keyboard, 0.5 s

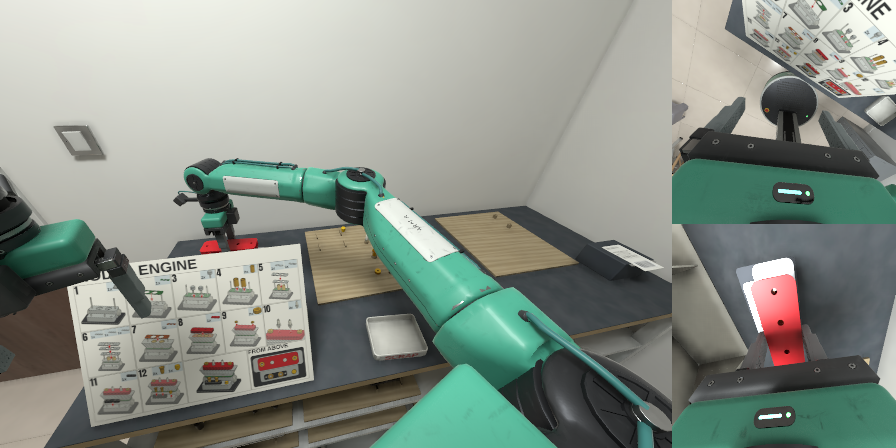R -310 408 513, 0 100 0, -11 0 99, 49. L -293 240 146, 0 100 0, 85 0 53, 110. Base. Head -32 33. Camera 557, 0 55 84, 100 0 0

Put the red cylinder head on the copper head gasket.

R> f18 s1 x10 L> s1
